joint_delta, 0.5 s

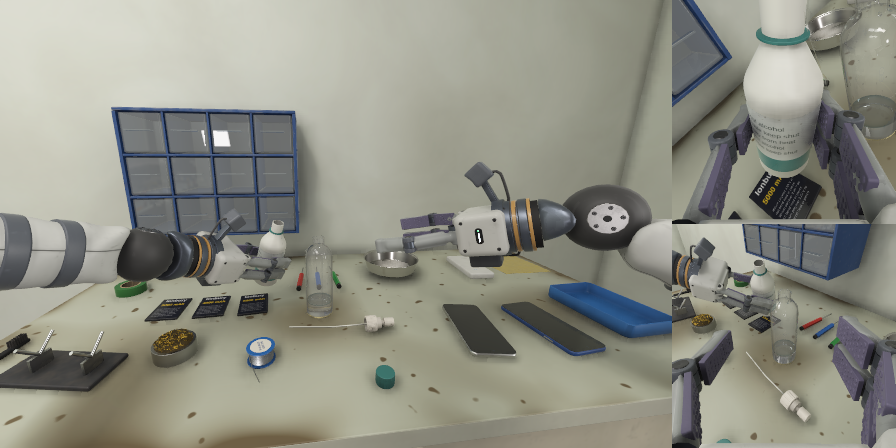R joints 113 63 111 104 106 38 -8, 540 -158 188, 65 72 -25, 74 -67 0, 89. L joints 143 23 43 76 33 -7 71, 676 57 111, 73 -60 -33, -69 -62 -37, 48. Torso joints 393. Camera 148 -11 306, 97 -12 -23, -12 -99 0

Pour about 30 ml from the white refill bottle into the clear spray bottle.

R500500500500499500501500 L590621500753536482523495
